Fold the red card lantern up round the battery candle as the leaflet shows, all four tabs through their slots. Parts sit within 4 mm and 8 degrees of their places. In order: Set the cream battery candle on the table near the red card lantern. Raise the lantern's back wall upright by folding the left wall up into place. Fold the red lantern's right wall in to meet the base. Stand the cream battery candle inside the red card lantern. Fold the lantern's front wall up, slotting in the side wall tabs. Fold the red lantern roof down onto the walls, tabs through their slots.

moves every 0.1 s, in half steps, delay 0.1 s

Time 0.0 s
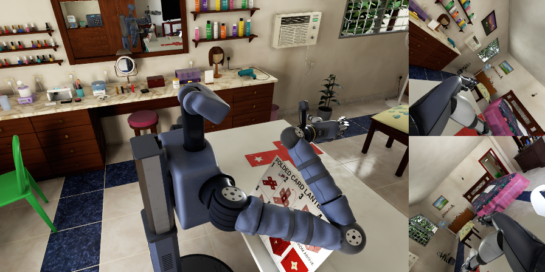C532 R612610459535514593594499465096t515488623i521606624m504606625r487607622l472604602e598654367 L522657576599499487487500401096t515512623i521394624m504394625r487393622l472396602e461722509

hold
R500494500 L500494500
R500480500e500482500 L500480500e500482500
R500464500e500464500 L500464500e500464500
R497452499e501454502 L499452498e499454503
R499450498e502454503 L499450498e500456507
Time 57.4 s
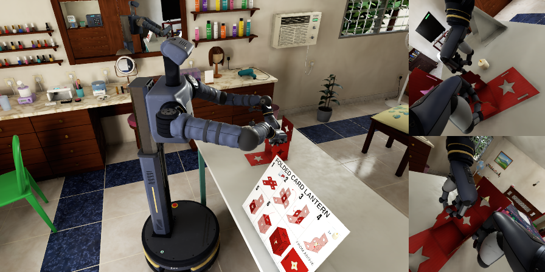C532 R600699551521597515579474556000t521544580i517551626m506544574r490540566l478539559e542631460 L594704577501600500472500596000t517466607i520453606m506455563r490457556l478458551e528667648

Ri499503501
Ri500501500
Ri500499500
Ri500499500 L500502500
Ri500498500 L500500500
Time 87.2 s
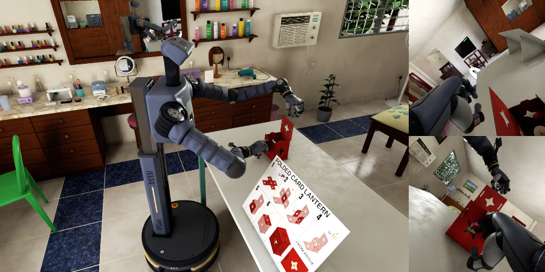C532 R586716561563571532563429532027t516518606i517576607m506544575r490540566l478539560e531668464 L626671572514593466464537586004t518467606i518440608m507457574r490460566l479461559e542660634

L496524498
L497508499
hold
hold
L500500500
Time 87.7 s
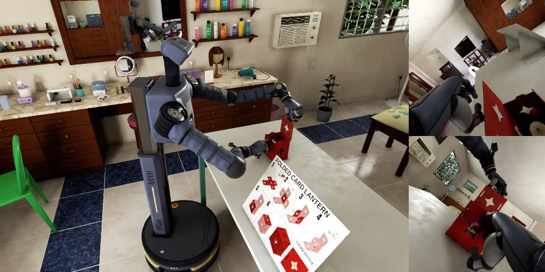C532 R586716561563571532563429532027t516518606i517576607m506544575r490540566l478539560e531668464 L625675571515593466464537586004t518467606i518440608m507457574r490460566l479461559e541662634

hold
hold
L497498499
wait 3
R500500504 L483500499e491502515
R504500510 L466500498e479510527
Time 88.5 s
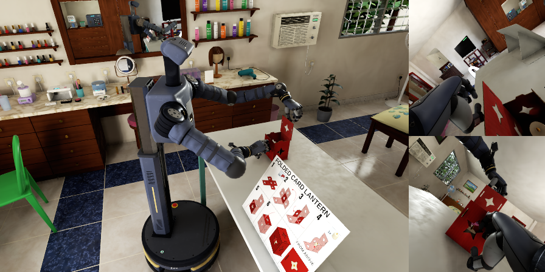C532 R586716561563571532563429532027t516518606i517576607m506544575r490540566l478539560e531668464 L624675571515593466464537586004t518467606i518440608m507457574r490460566l479461559e540662636

R504498510 L453504497e473516532
R503498505 L446508494e468520532
L445516492e467520530
L450522492e468520528
Ri499500501 L454528494
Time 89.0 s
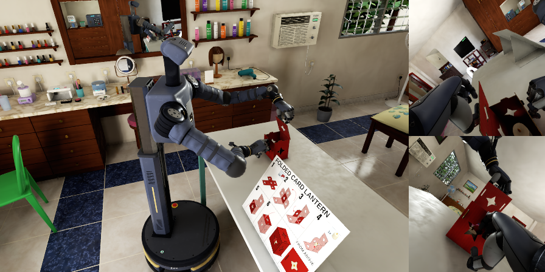C532 R587716562563571532563429532027t516518606i517576607m506544575r490540566l478539560e531668465 L610678569515593466464537585004t518467606i518440608m507457574r490460566l479461559e532667644

L457534496
L466538498
L471542499
L476544499
L481544500t500500501
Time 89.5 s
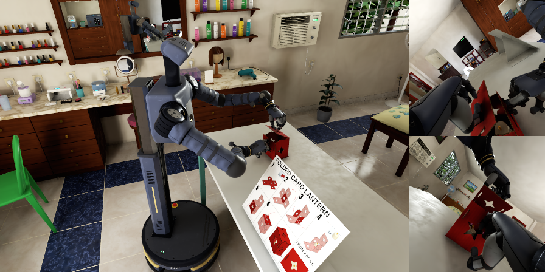C532 R587716562563571532563429532027t516518606i516576608m506544575r490540566l478539560e531668465 L601688569515593466464537586004t518467606i518440608m507457574r490460566l479461559e524672648

L489536502
L495528503
L497520502
L498516501
L500512500
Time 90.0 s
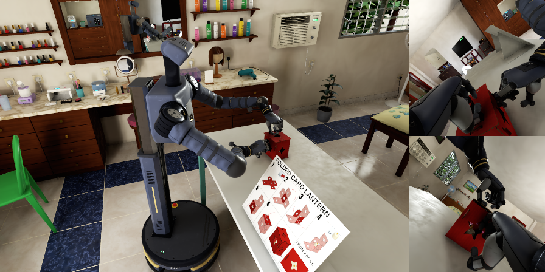C532 R587716562563571532563429532027t516518606i516576608m506544575r490540566l478539560e531668465 L600695569515593466464537586003t518467607i518440608m507457574r490460566l479461559e521675648

L500508500
L500506500
L500508500t500501500
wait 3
L500502500t500502500
R499500498t499496502i499504502 L500494500
R484498489t499491511i499508510 L500476500
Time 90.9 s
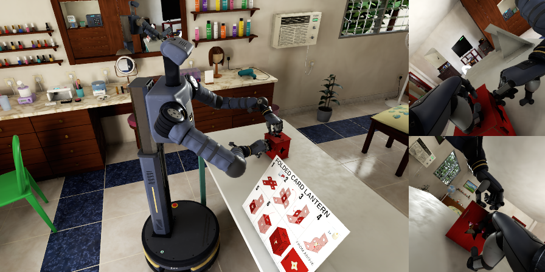C532 R587716562563571532563429532028t516518606i516576608m506544575r490540566l478539560e531668465 L599696569514593466464537586003t517466606i518440608m507457574r490460566l479461559e521675648

R468492480t500495507i500503502 L498458501t500505501i500495500
R461482472t500495507i500507509e491490468 L486450509t499512500i498487500
R464474466500502500500t500490509i500513511e493482462 L473450517t497519506i497480505
R473458460t501488509e494472454 L454452529t497516507i498484507
R482444457t502492505i500506503e495464447 L441456537
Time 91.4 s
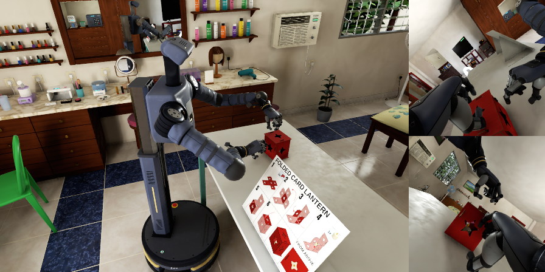C532 R579712555563571532563429532050t516504621i515593624m506544575r490540566l478539560e529665455 L596685572515593466464537586028t516483610i516423611m507457574r490460566l479461559e518670654

R487438456t502496501e494460445 L436458538t499504502
R488442458e491460449 L441462535
R490454466t498499500 L455470526t500501500
R495468477 L470480519t501500500
R498484489 L485490510
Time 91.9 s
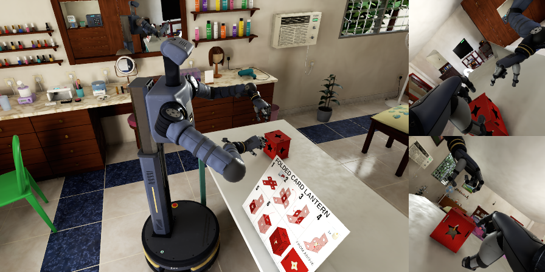C532 R575697545563571532563429532057t516498624i515596625m506544575r490540566l478539560e527656444 L581675580515593466464537585037t514489614i516418615m507457574r490460566l479461559e508663666

L495498503
hold
hold
hold
hold
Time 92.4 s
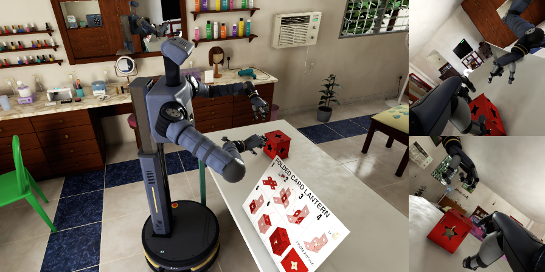C532 R575696544563571532563429532057t515498624i515596625m506544575r490540566l478539560e527655443 L580674581515593466464537585037t515489614i516418615m507457574r490460566l479461559e507662666

hold
hold
hold
hold
hold
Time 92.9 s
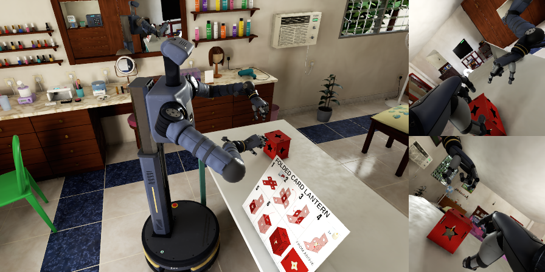C532 R575696544563571532563429532057t515498624i515596625m506544575r490540566l478539560e527655443 L580674581515593466464537585037t515489614i516418615m507457574r490460566l479461559e507662666

hold
hold
hold
hold
hold
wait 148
done
